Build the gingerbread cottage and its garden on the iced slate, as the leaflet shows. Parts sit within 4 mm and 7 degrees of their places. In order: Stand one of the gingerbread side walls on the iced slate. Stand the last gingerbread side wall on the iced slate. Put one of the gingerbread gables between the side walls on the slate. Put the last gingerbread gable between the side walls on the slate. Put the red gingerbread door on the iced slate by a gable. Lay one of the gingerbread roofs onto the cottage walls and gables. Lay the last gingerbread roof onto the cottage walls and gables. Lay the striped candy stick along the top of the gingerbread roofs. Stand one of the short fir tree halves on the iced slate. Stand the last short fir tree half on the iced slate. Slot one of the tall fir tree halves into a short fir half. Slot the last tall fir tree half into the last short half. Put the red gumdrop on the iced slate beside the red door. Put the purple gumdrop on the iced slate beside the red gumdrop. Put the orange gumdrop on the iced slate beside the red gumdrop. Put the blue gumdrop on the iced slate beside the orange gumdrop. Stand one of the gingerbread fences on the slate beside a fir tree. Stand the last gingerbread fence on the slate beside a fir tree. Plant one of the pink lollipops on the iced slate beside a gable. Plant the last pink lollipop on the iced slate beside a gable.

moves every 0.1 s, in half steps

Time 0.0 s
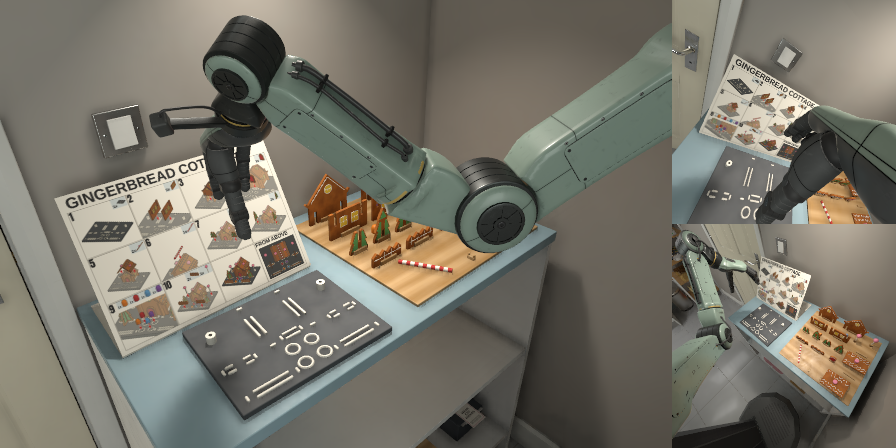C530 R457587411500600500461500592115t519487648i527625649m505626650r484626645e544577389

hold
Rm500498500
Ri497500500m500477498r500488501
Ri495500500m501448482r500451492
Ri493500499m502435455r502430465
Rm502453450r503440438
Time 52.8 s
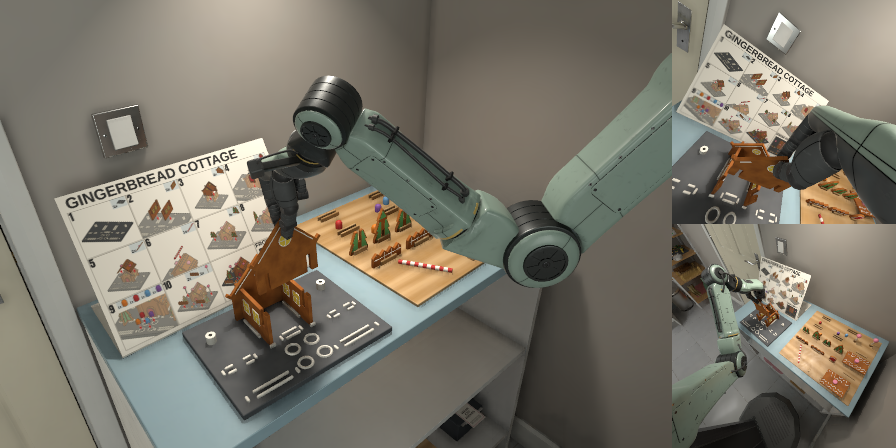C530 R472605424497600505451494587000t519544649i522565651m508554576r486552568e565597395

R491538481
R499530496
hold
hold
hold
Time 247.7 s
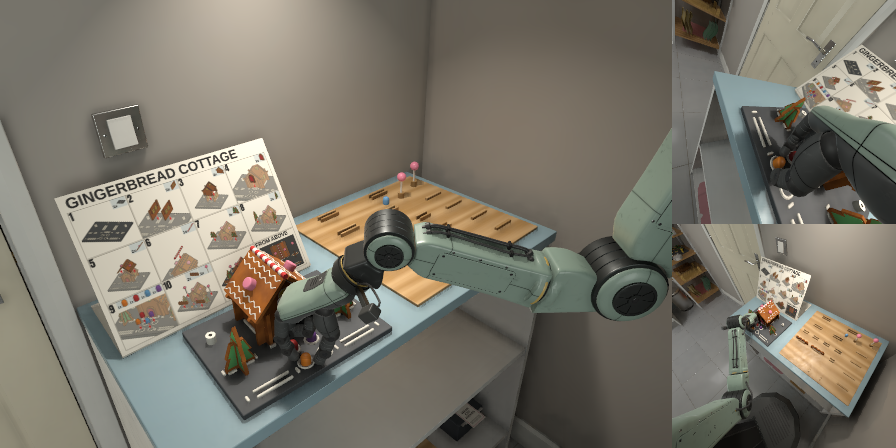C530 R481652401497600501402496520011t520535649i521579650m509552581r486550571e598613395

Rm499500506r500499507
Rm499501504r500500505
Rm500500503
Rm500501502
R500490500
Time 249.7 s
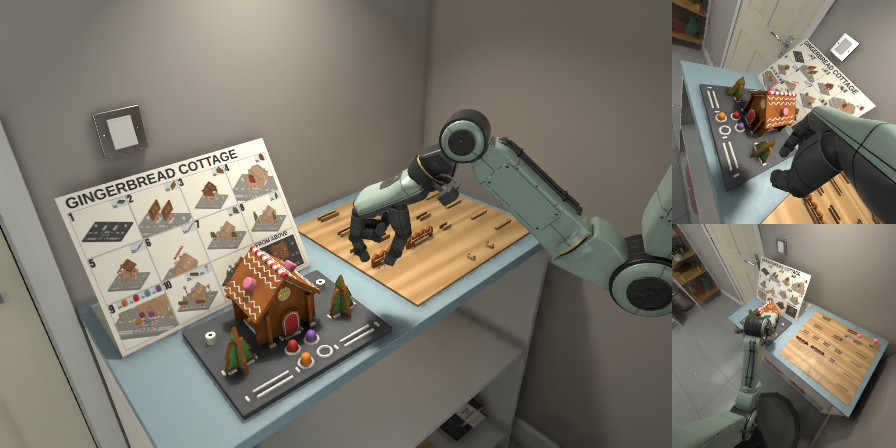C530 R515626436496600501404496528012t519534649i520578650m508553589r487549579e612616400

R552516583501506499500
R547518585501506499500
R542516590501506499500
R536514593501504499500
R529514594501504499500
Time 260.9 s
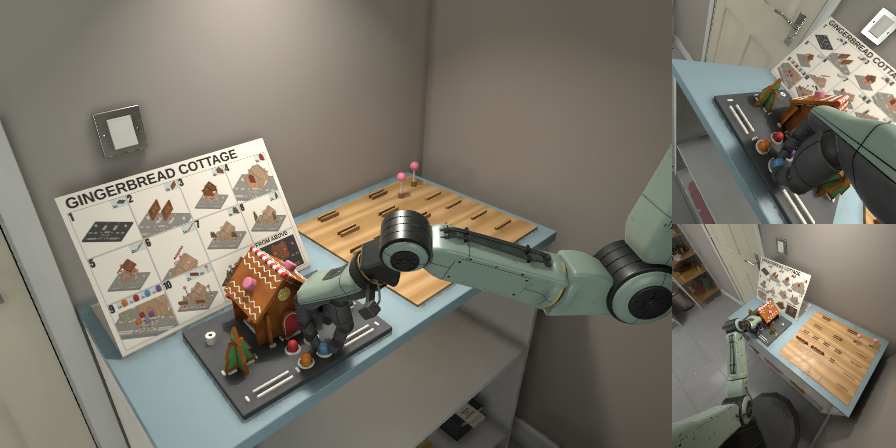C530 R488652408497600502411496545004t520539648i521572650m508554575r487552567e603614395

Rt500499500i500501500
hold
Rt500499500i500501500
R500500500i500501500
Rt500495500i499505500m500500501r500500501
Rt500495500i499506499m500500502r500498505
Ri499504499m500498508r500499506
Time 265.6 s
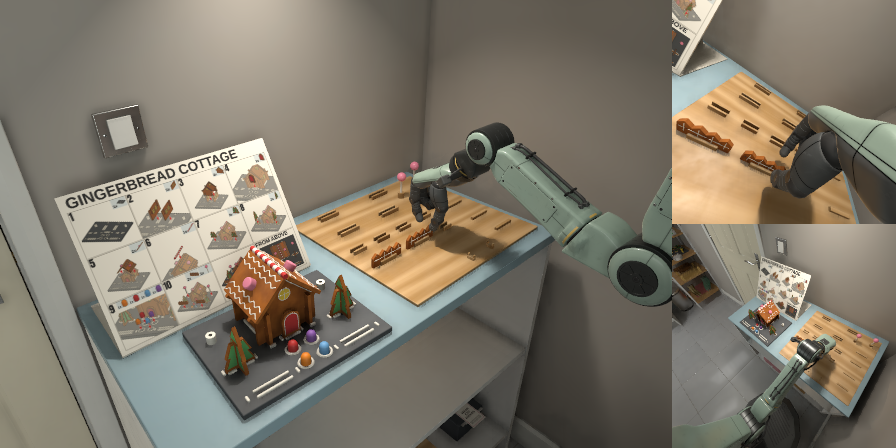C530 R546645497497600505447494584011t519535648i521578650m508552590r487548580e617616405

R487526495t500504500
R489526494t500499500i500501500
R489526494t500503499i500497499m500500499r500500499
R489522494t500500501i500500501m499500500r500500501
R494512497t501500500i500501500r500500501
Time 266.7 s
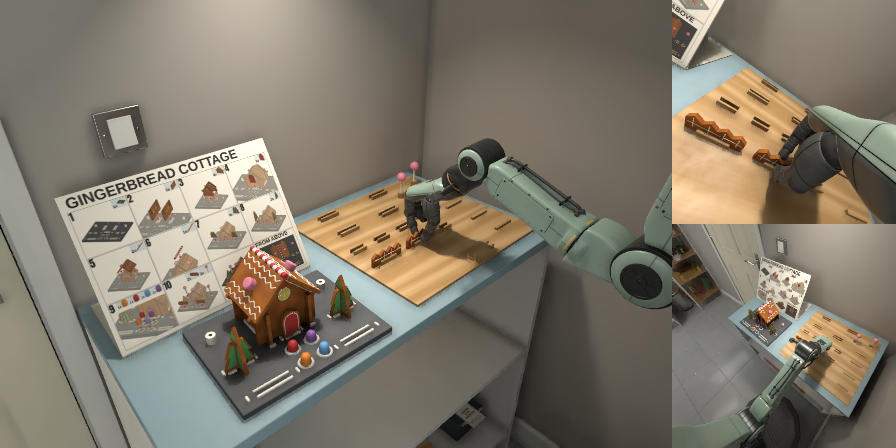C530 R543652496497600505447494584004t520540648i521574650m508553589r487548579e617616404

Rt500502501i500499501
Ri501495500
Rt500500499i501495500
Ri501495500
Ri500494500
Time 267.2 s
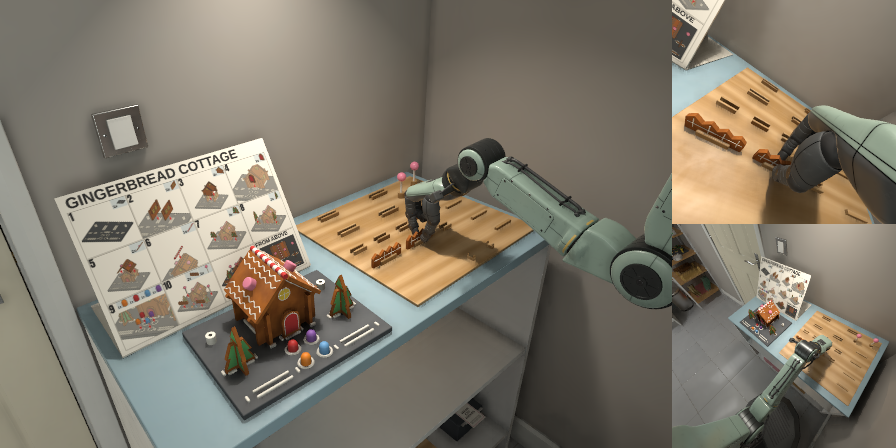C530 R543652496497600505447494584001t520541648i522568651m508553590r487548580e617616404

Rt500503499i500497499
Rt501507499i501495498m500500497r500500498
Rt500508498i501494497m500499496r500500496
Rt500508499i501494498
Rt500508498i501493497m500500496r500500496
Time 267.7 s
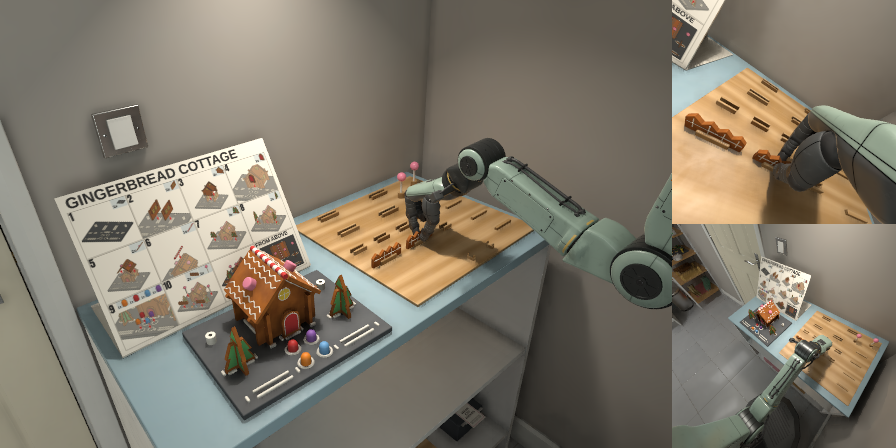C530 R543652496497600505447494584000t519544648i522566650m508552586r487548576e617616404

Rt501508498i501492497m500500496r500500497
R500502500t501509497i501491497m500500496r500500497
Rm500500496r500501497
R500496500
R500478500t501508498m500500496r500501497
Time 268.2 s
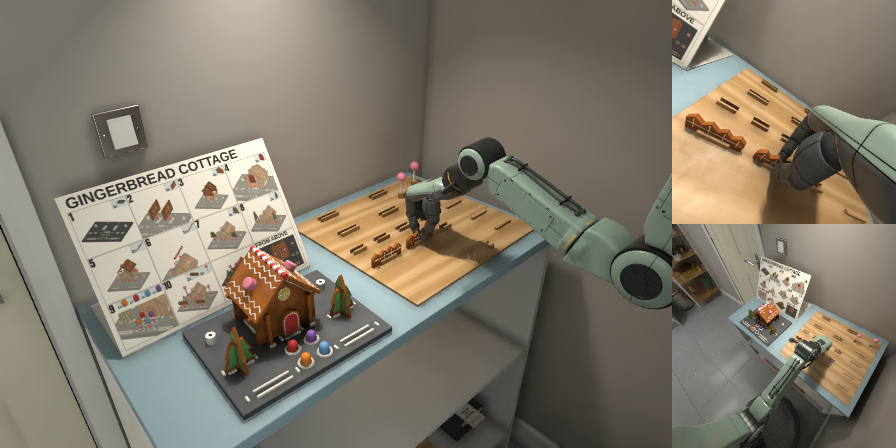C530 R543651495497600505447494584000t519545648i522566650m508553580r487549572e617616404

R497460494
R492446480501500501500m500501497r500501497
R487446457503500503500
R478466430504500504500
R471488412506502506500m500501499r500502499
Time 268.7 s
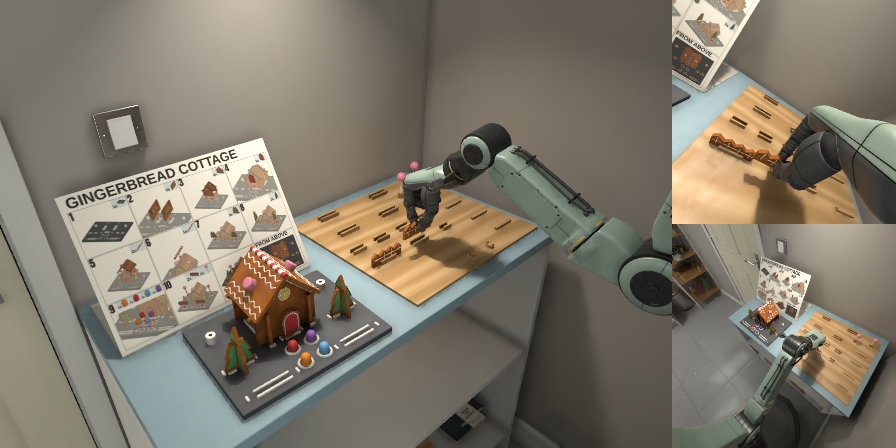C530 R539639484494599508447490584000t519545648i522566650m508554577r487550568e618616401

R469498403504502507500
R470500402504500507500
R469500403506500506500
R467500404506500506500
R463498406505500509500
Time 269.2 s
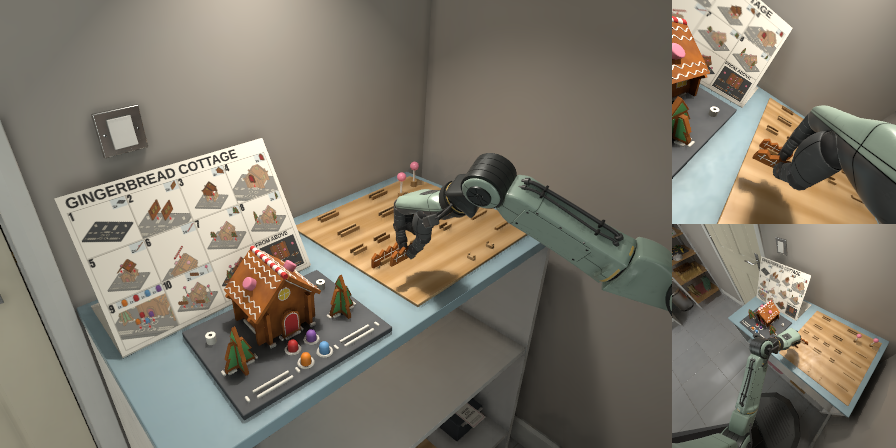C530 R530639457488598515449481584000t519545648i522566650m508555576r487552568e629616392

R461500407504500507500
R457500408504500507500
R453502410504502507500
R447502412504502507500
R443500416504500504500
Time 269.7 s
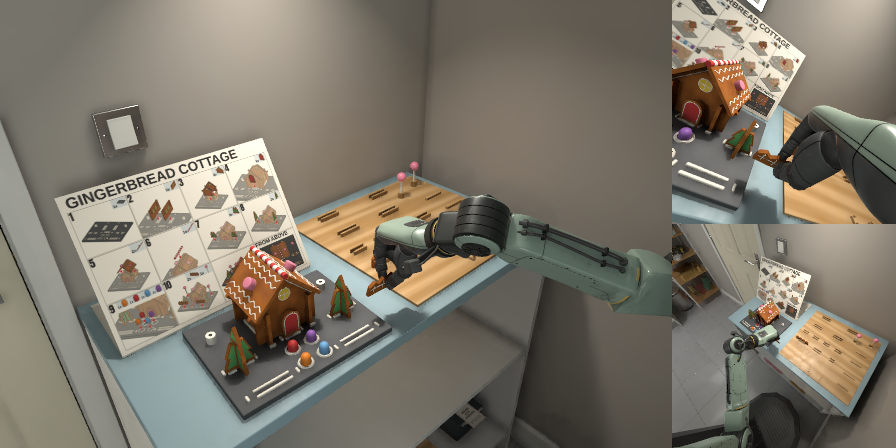C530 R516639433482596521452472584000t519545648i522566650m508555576r487552568e629616394

R440500419504500504500
R437500422504500507500
R434500425504500507500
R431498428503500506500
R427498429504500504500
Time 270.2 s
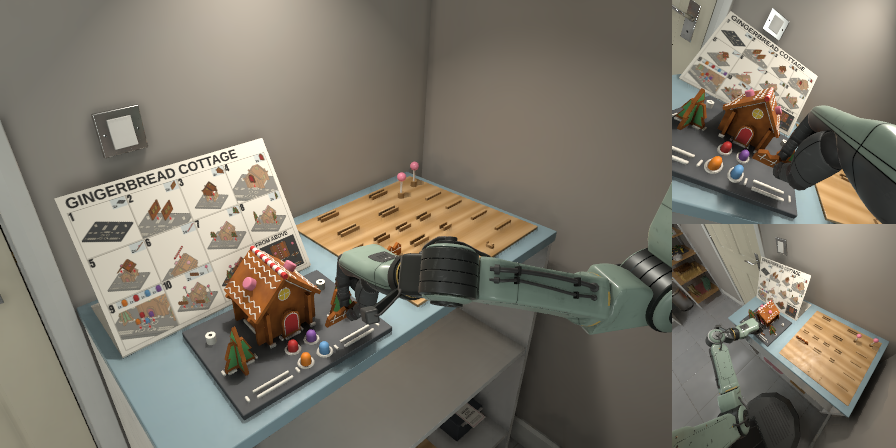C530 R498638412477594526455465582000t519545648i522566650m508555576r487552568e613616392

R424500432506500506500
R425500433504500507500
R427498432504500507500
R428498433506500506500
R432506437504500504500
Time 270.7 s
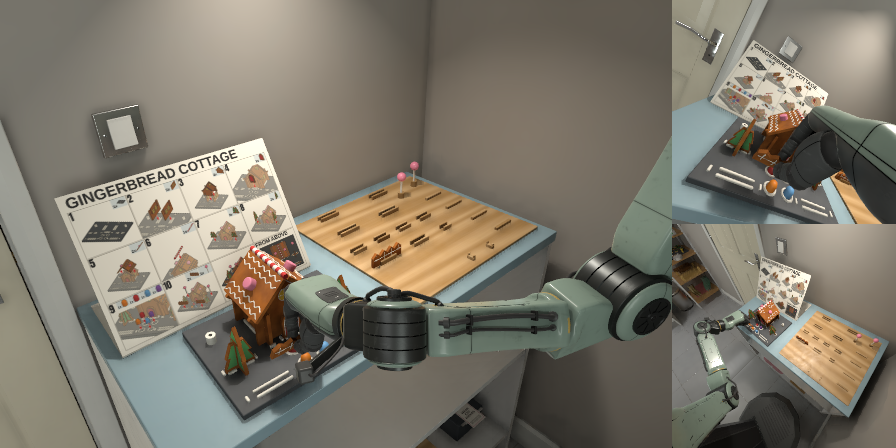C530 R477638394472590533458458580000t519545648i522566650m508555576r487552568e592611383

R445524450503500506500
R463538467
R483540483
R494532494
R500518500
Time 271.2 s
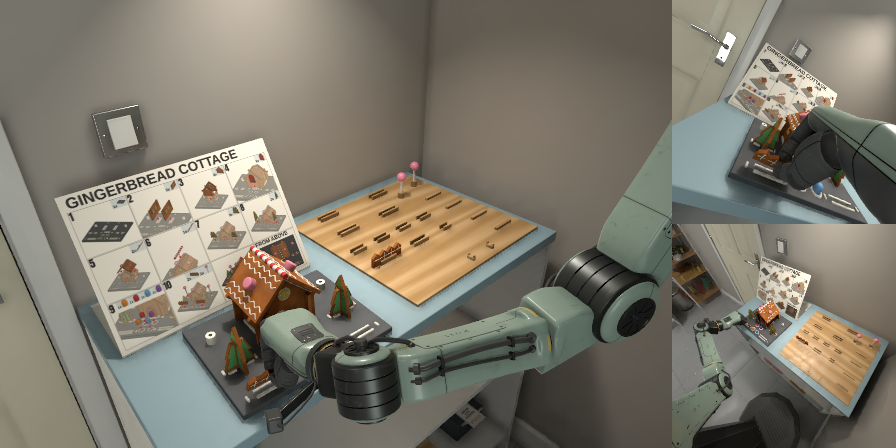C530 R469647388470589533459456580000t519545648i522566650m508555576r487552568e583606378

hold
hold
hold
R501502501
R501506501499498499500
R500508500
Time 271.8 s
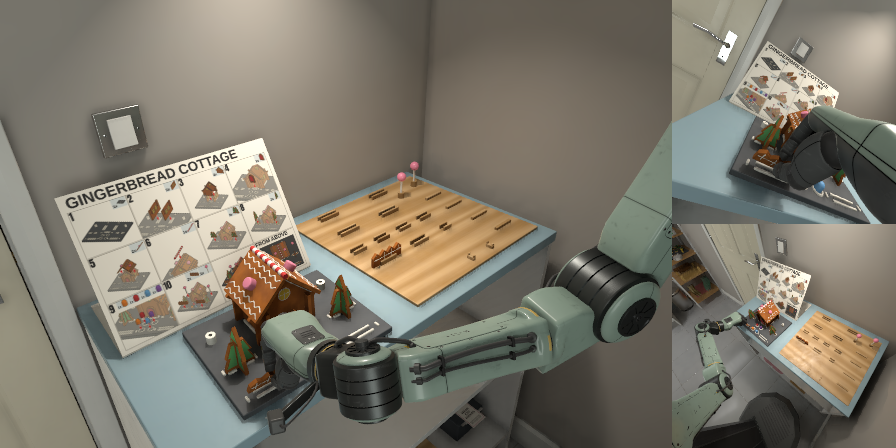C530 R470648388470590532458457580000t519545648i522566650m508555576r487552568e583606378

R500508500t501509497i501492497
R500506500499500499500
R500504500
R501502501
R504500502
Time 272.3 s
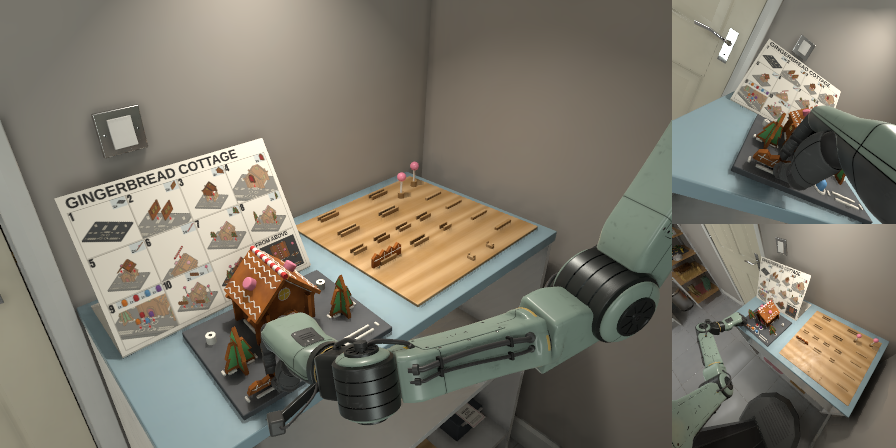C530 R470650388471590532457458580000t519545648i522566650m508555576r487552568e583606378

hold
R500500500501500499500
R499502499503500497500
R499502499506500494500
R500502497
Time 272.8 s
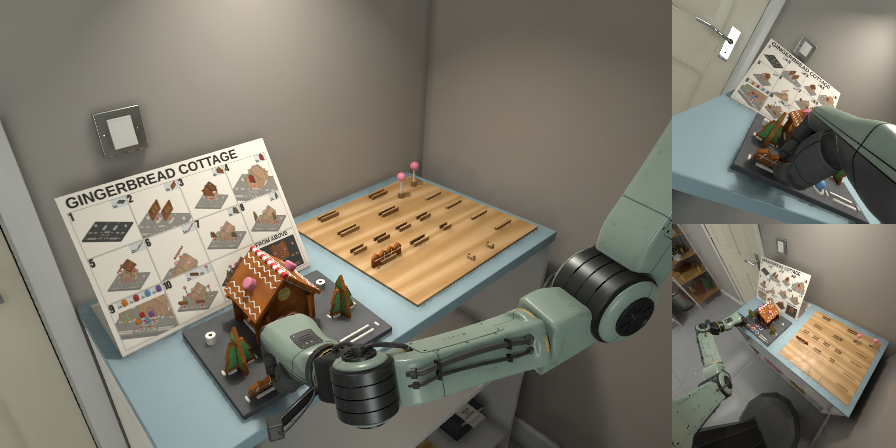C530 R470650388473590534456457579000t519545648i522566650m508555576r487552568e582606378

R500500497
R500500500494500494500
R497498503488500490500
R494498506482500487500
R494500508479500484500
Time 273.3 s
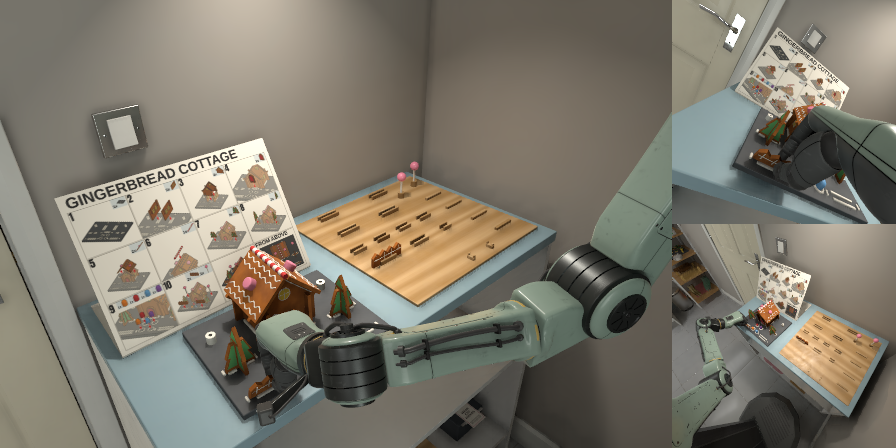C530 R469650388481595525453469583000t519545648i522566650m508555576r487552568e580605378

R493500510478500482500
R491498508478500482500
R493498510478500482500
R493500510478500482500
R496500507485500487500
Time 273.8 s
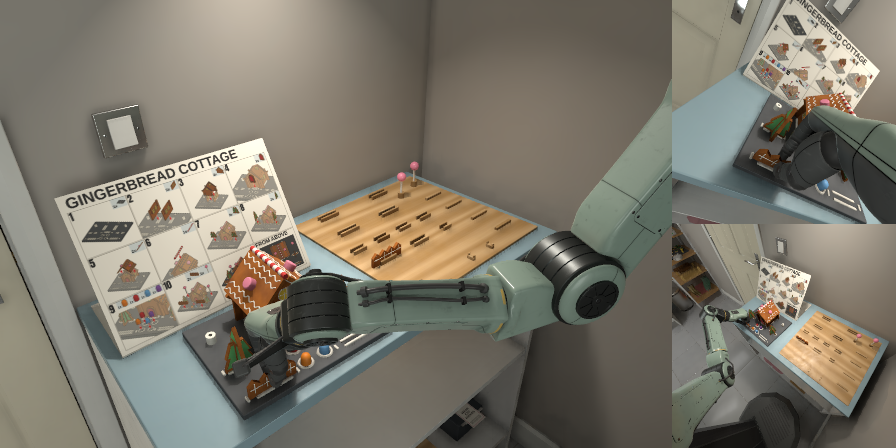C530 R468651390497600505450494587000t519545648i522566650m508555576r487552568e573602382

hold
R501500501
hold
hold
hold
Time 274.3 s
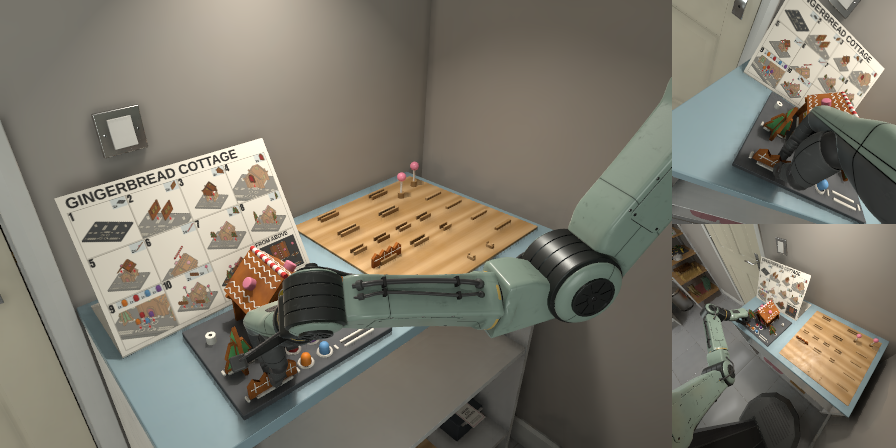C530 R468651390498600504450496587000t519545648i522566650m508555576r487552568e572601382

Rt501506498i501495498
Rt500501500i500499500
Rt500499500i500501500
hold
Rt500499500i500501500
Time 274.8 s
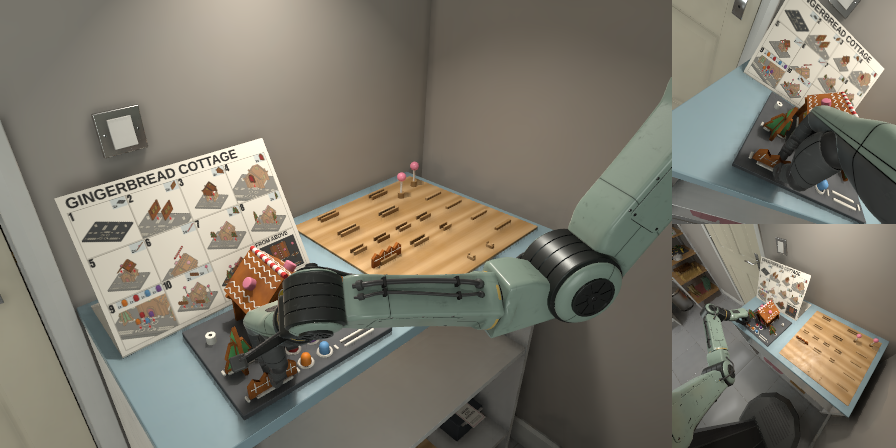C530 R468651390498600504450496587000t519544648i522568650m508555576r487552568e572601382

Rt500499500
Rt500496500i499504500
Rt500495500
Rt500497500i499504500m500500502r500499502
Ri499503500m500498505r500497507
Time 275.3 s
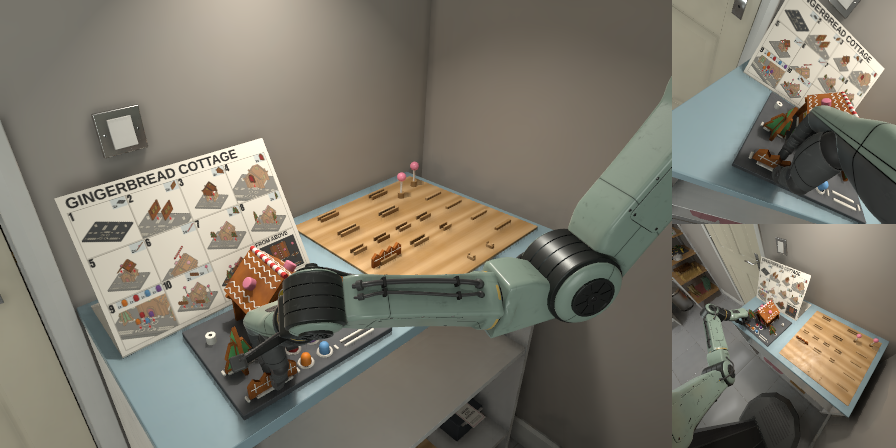C530 R468651390498600504450496587005t519539648i521572650m508554577r487551569e572601382

Rt501499500i500502500m500498509r500497508
Ri500502500m500499505r500498508
Rt500499500i500501500r500499505
Rm500500503r500500504
Rm500500503r500500502
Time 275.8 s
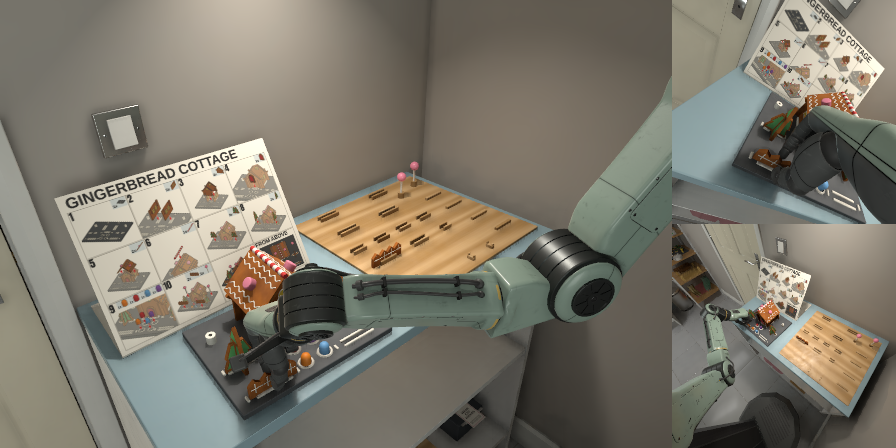C530 R468651390498600504450496587006t520538648i521574650m508552585r487549579e572601382

R500498500
R500492500m500500503
R500476500m500500503
R503458503
R510440507
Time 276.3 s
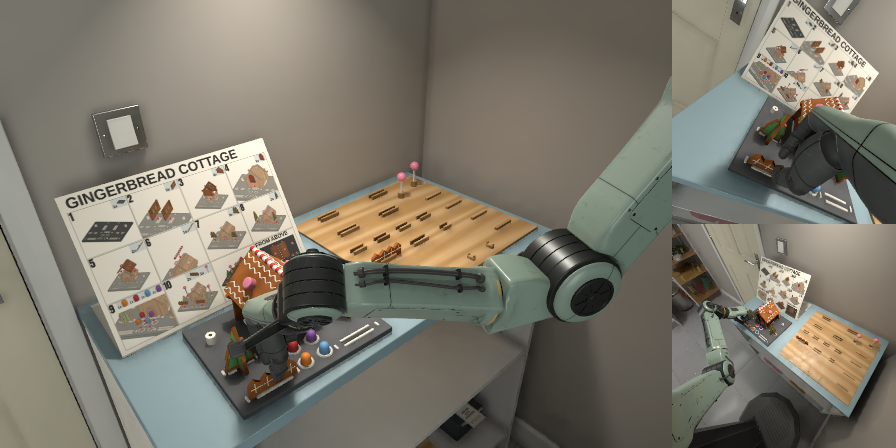C530 R469644390498600504450496587006t519538648i521574650m508552589r487549579e572601382

R524438519
R547458541500498500500
R566480558
R576496566
R578502567
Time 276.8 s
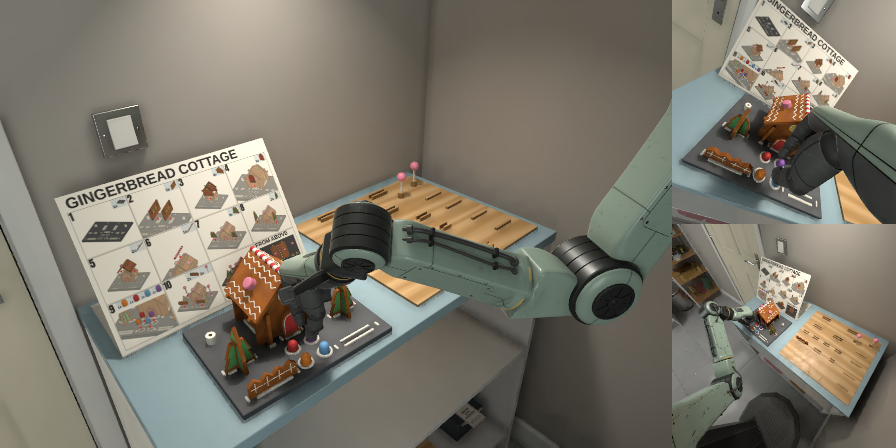C530 R484636403497600503449495586006t519538648i521574650m508553589r487549579e583608388

R579506568501500499500
R578506567
R575504570
R570504574503498500500
R563504578
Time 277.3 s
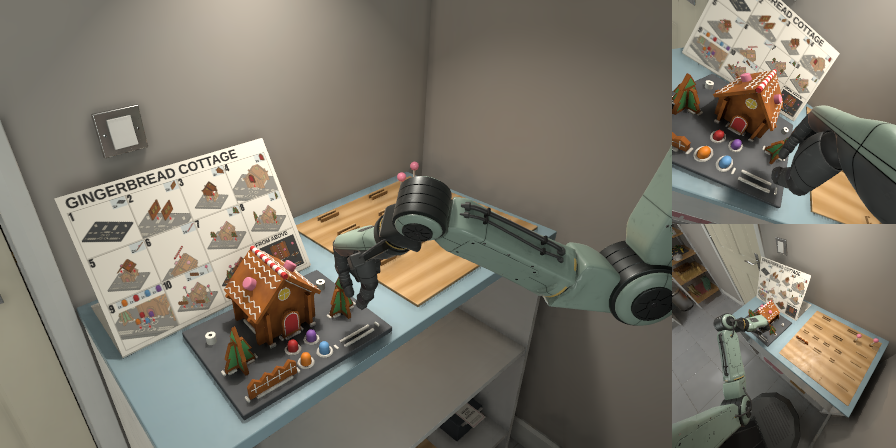C530 R505637423497600504448495585006t519538648i521574650m508553589r487549579e603614394

R559504582
R552504586
R546504589500500500500
R540502592
R536502593503500500500
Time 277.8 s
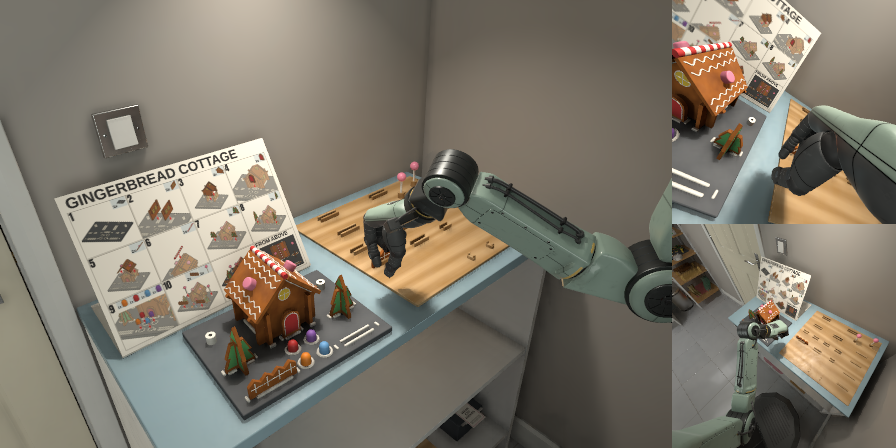C530 R518638447496600504448495585006t519538648i521574650m508553589r487549579e614616397

R530502596503498500500
R526502597
R523502597
R520504594503500500500
R518506582
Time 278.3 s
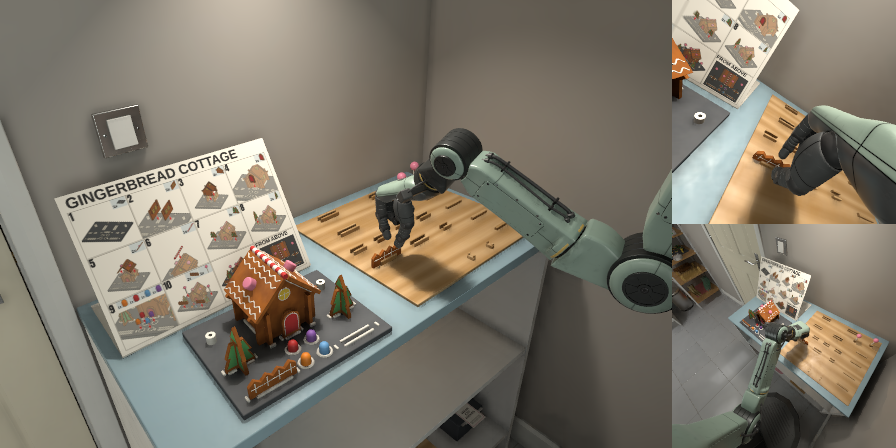C530 R525639473497600504447495584006t519538648i521574650m508553589r487549579e613616402

R514510564
R503522535
R497528511
R496518498501500501500
hold
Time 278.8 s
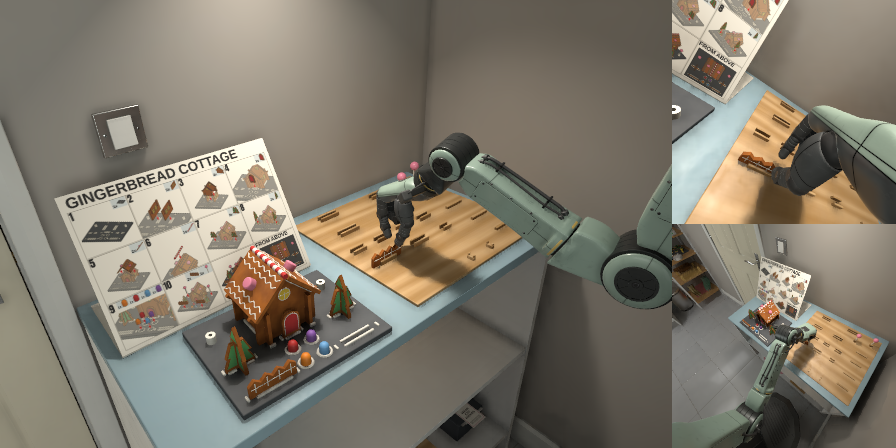C530 R526643480496600505447494584006t519538648i521574650m508553589r487549579e612615404

R500500500
hold
hold
R494510497
R490522493
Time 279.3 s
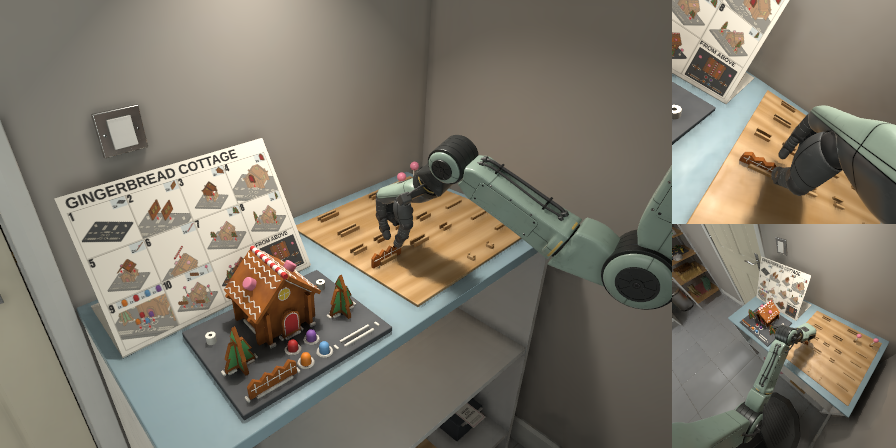C530 R525645479496600505447494584006t519538648i521574650m508553589r487549579e612615404

R489528491
R489528494
R487524495
R490520496
R494512497
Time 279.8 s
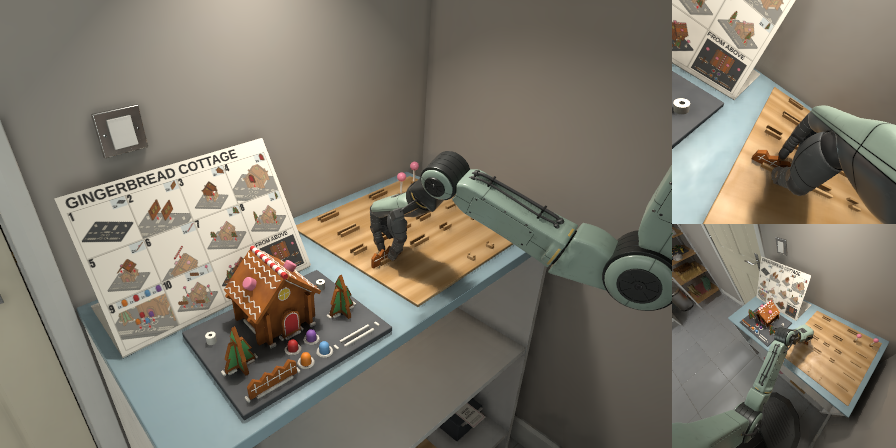C530 R522652478496600505447494584006t519538648i521574650m508553589r487549579e612615403

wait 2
Ri500499500
Rt500503500i500496500
hold
Rt500503500i500495500
Rt500501500i501495500
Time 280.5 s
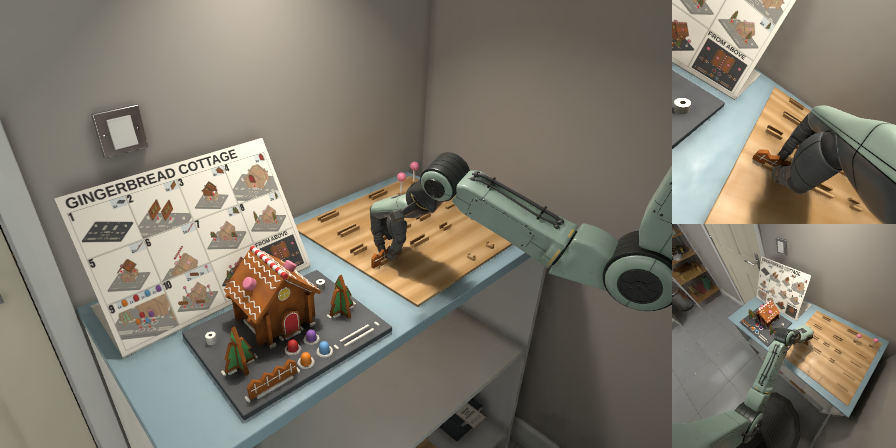C530 R522652478496600505447494584002t519540648i521571650m508553589r487549579e612615403

Rt500498500i501495500
R500500500501500499500i501495500
Rt500503500i500497499
Rt501508498i501494497m500500497r500500497
Rt501510498i501493497m500500496r500500496
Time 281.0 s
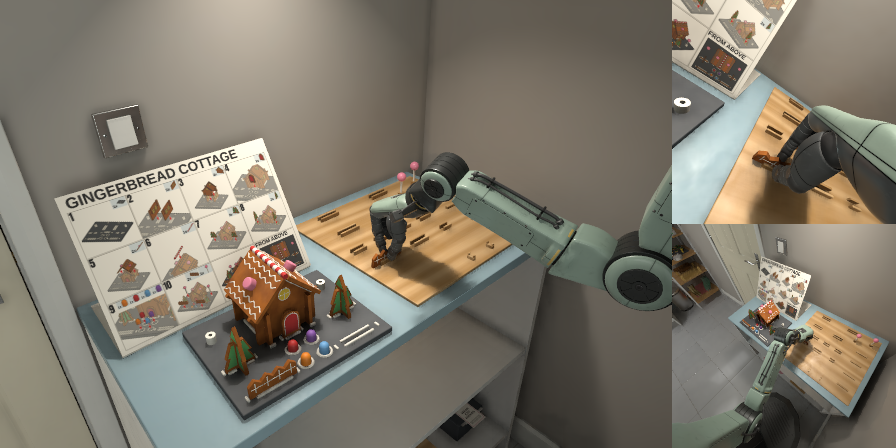C530 R522652478496600505447493584000t520541648i522565650m508553589r487549579e612615403

Rt501509498i501492498
Ri501492498m500500496r500500497
R500502500m500500496r500500497
Rt501509498m500500496r500500497
Rm500500496r500501497
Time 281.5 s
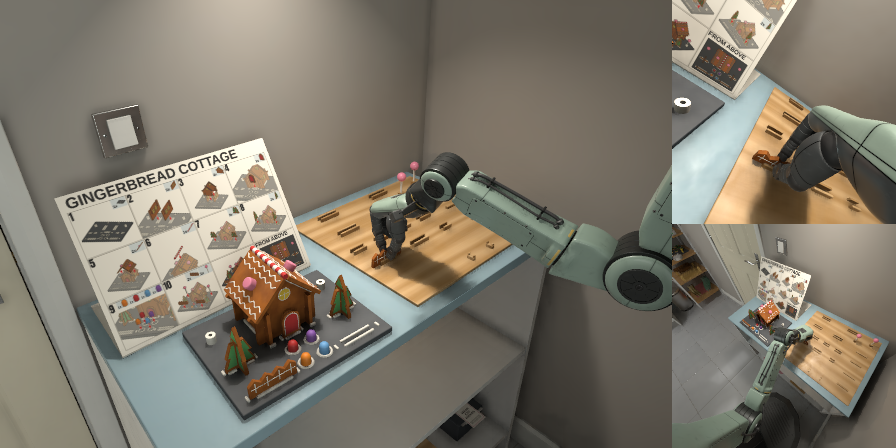C530 R522651478496600506447493584000t520543648i522564650m508553582r487549573e612615403

R500500500m500500496r500501497
R500484500
R499464499i502491497m500501497r500501497
R499444493501500501500
R498432483503500503500
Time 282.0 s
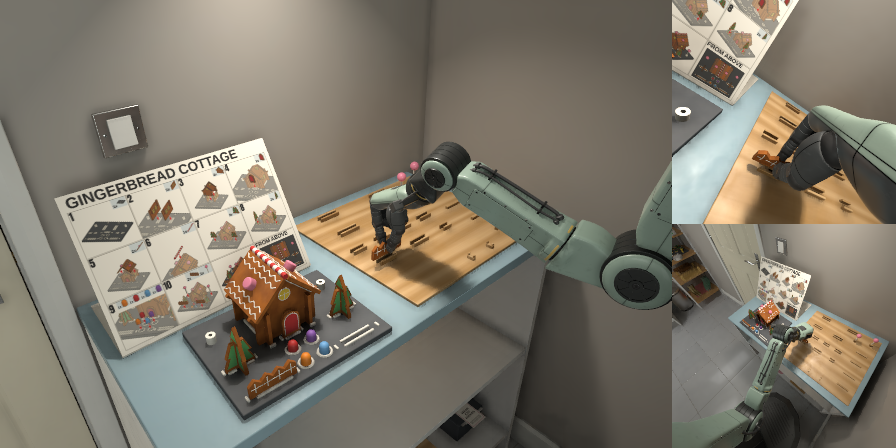C530 R522644477496600506447493584000t520544649i523565650m508554577r487550569e611615403

R491428462504500504500m500500499r500502498
R485434440507502507500
R481452422508502509500
R478470410510502510500
R476482405511502512500
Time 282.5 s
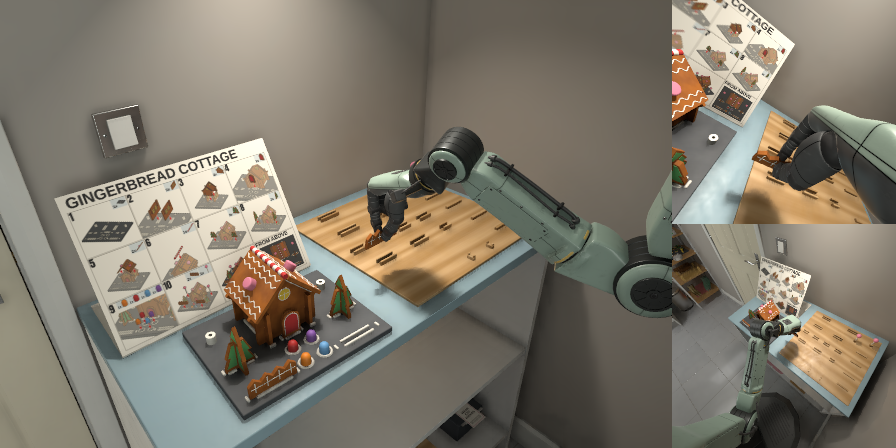C530 R517629460489598514449482584000t520544649i523565650m508554576r487552567e614616399

R476492402511502512500
R477502403510502513500
R476512405510502513500
R477524406511502512500
R477532409511500512500
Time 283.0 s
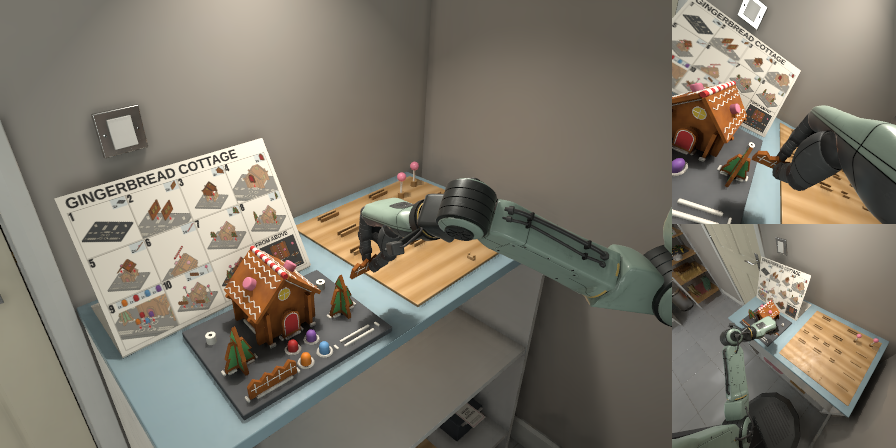C530 R510630435478594526454467583000t520544649i523565650m508554576r487552567e621616394

R477536412511500512500
R479540417508502512500
R485548437505500509500
R490554460504500504500
R495550480
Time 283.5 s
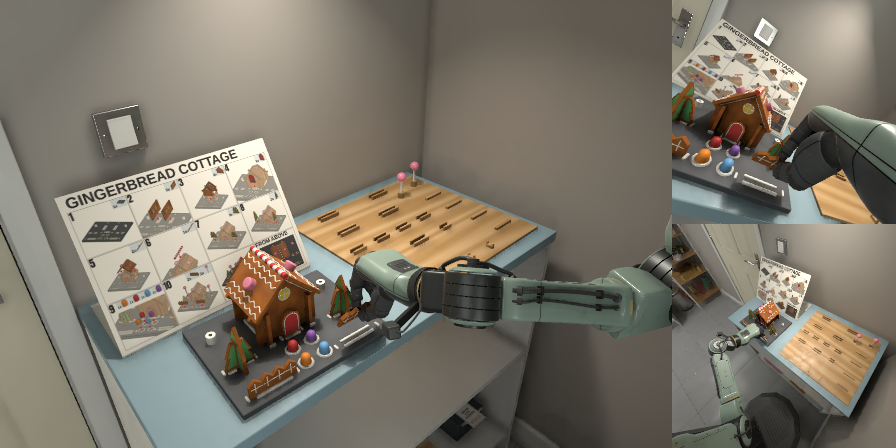C530 R505642416471589534459456580000t520544649i523565650m508554576r487552567e621616393

R499538493
R500522497
hold
R500500500
hold
hold
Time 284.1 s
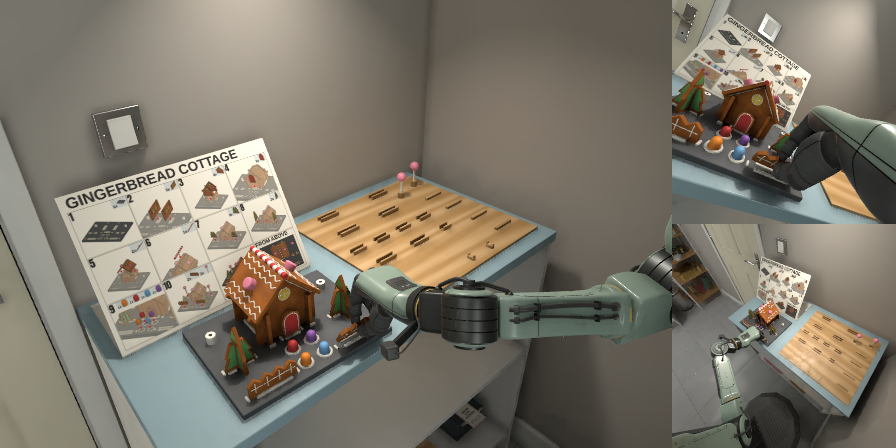C530 R504647415470589534459456580000t520544649i523565650m508554576r487552567e621616393

R501502501497500500500
R500506503496502501500
R500508503
R500508500
R500506500
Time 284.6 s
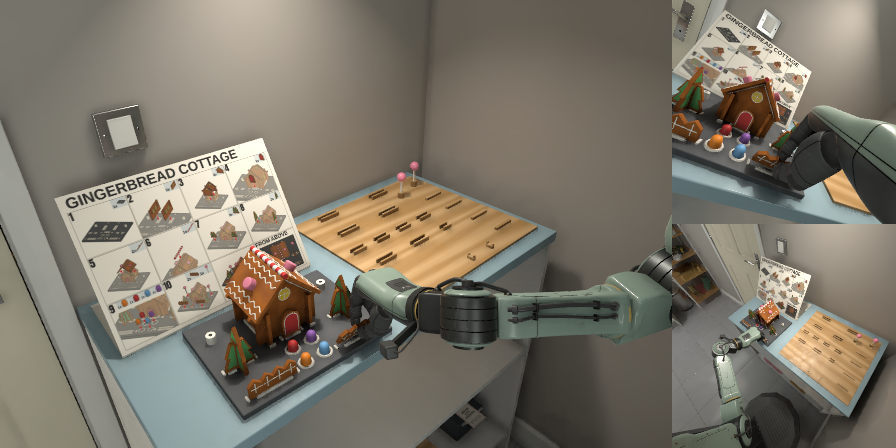C530 R504649415470590532459457581000t520544649i523565650m508554576r487552567e621616393

R500504500
R501500501
R504500502
hold
R500500500501500499500
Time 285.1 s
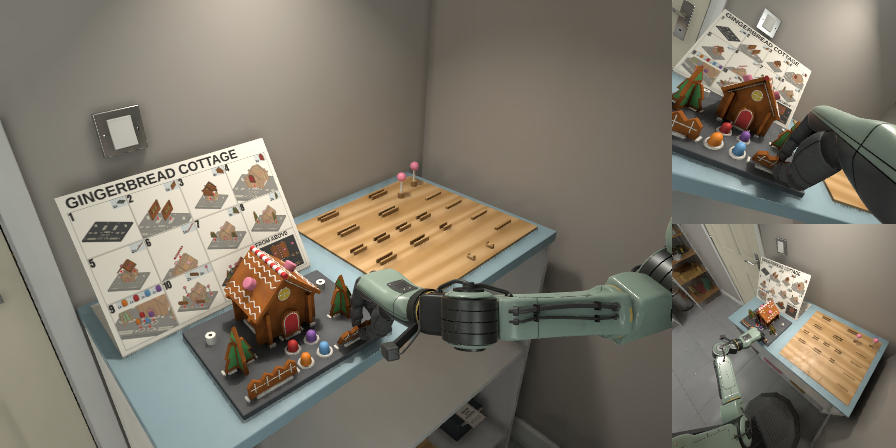C530 R505650415470590532459457581000t520544649i523565650m508554576r487552567e622616393

R499502499504500496500
R497502497504500493500t502508497
hold
R500500497500500497500
R500500500494500494500
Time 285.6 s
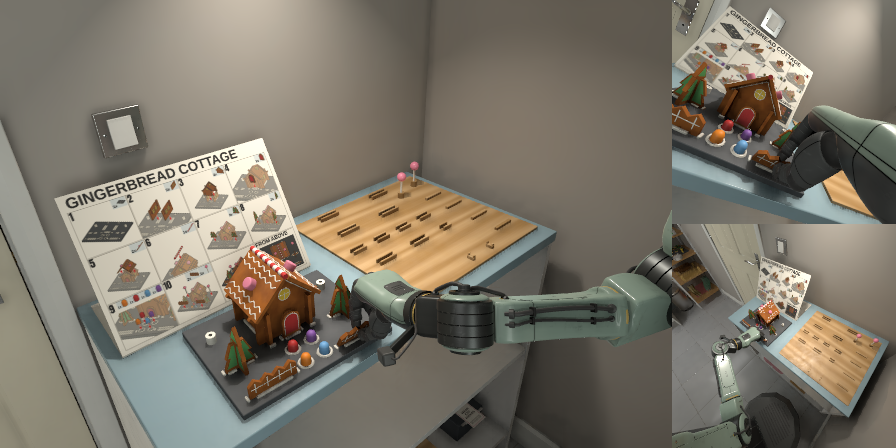C530 R505650415474590535458457580000t520543648i523564650m508554576r487552567e620616393

R497500503486500488500
R493500507481500485500
R493500510478500482500
R493500510478500482500
R493498510478500482500
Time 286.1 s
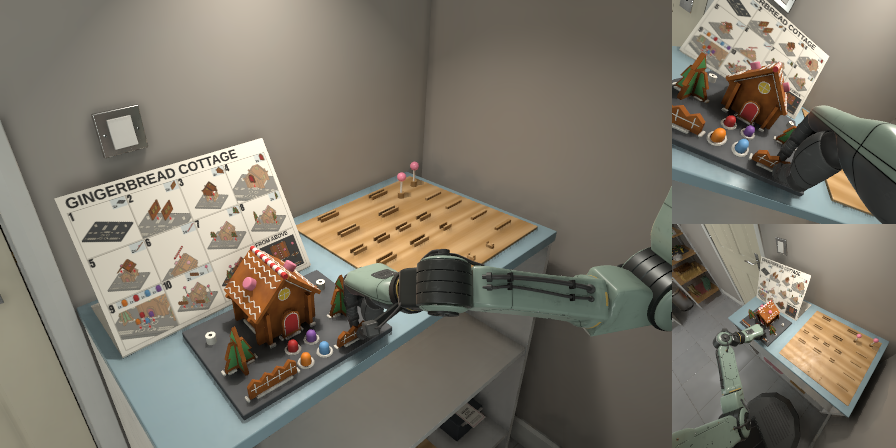C530 R504650416486597518453478586000t520543648i523564650m508554576r487552567e614616393

R493498510478500482500
R494500508481500485500
R496500504489500491500
R499502501
R500500500
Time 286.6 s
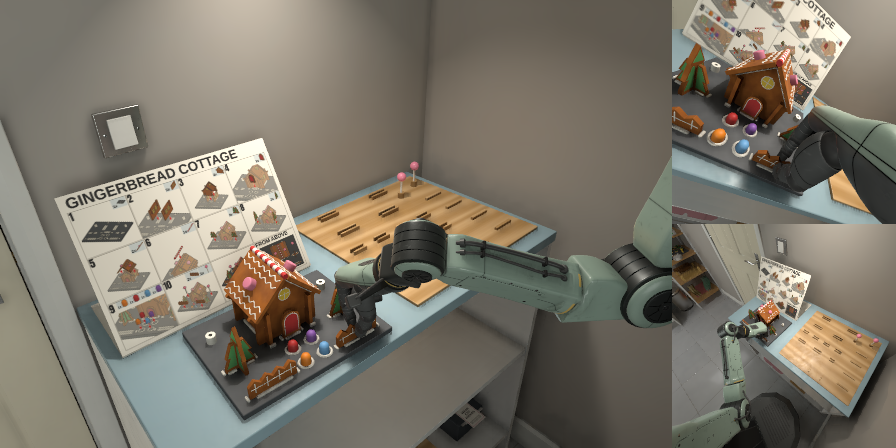C530 R503651417497600504452495587000t520543648i523564650m508554576r487552567e607615393

hold
hold
Rt501507498i500494497
Rt500502499i500498499
Rt500499500i500501500
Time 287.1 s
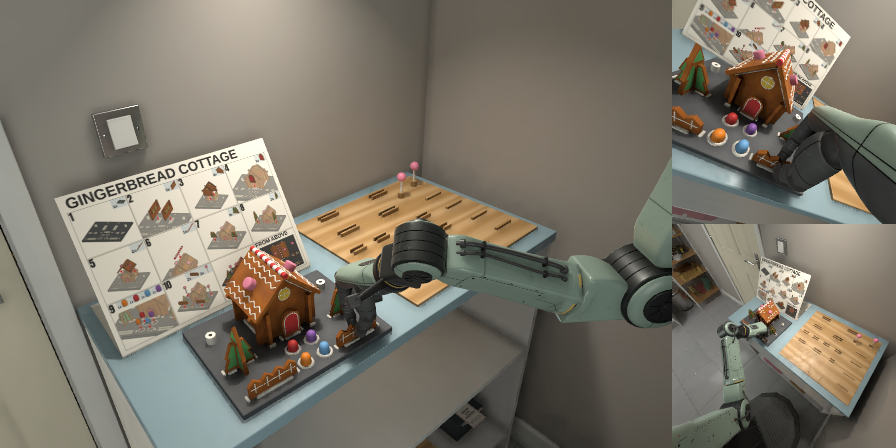C530 R503651417497600504452495587000t520543648i522565650m508554576r487552567e607615393

hold
Rt500499500i500501500
Ri500501500
Rt501497500i500503500
Rt501496500i500503500
Ri500504500m500500501r500499501
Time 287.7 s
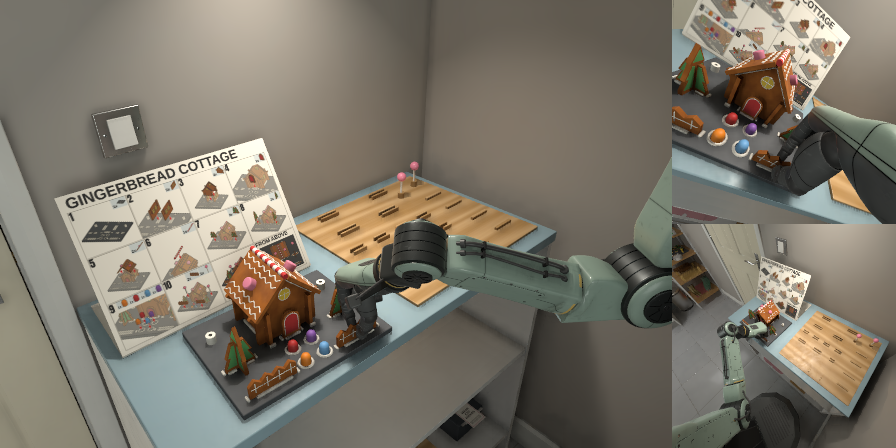C530 R503651417497600504452495587003t520539648i523569650m508554576r487552567e607615393

Rt500499500i499505500m500499506r500498506
Rt499501500m500499505
Rm500499509r500499506
Ri499501500m500500505r500499506
Rm500501505r500499506
